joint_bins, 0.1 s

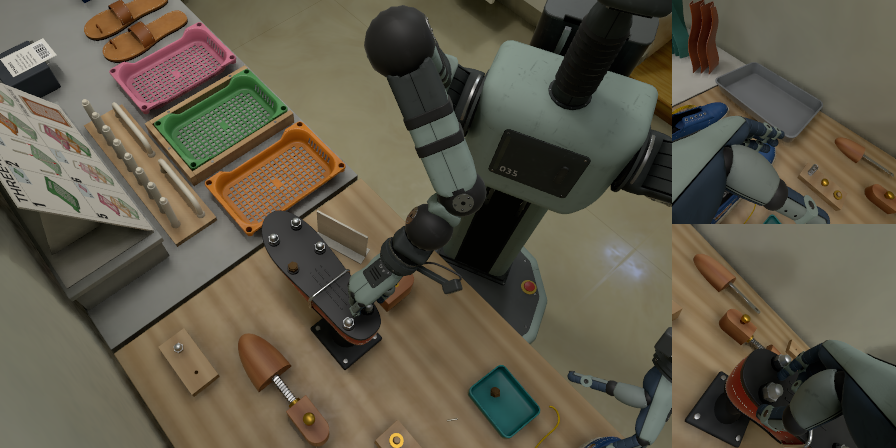R joints 150 9 42 127 60 -5 44, 452 -166 190, 1 -1 -100, 82 -58 2, 20, tips 12 16 104, 13 63 105, 5 36 62, -8 34 55. L joints 145 50 65 111 57 -8 36, 530 157 355, 24 -75 -61, -78 -52 33, 81, tips 13 10 103, 18 -89 104, 3 -89 105, -11 -90 102. Torso joints 674. Base. Camera 775 -75 1093, -43 -21 -88, -43 90 0

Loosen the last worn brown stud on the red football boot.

134 130 128 126 130 120 125 67 128 128 128 128 128 128 128 128 128 128 128 128 128 128 128 128 128 128 128 255 128 128 128 128 128 128 128 128 128 128 128 128 128 128 128 128
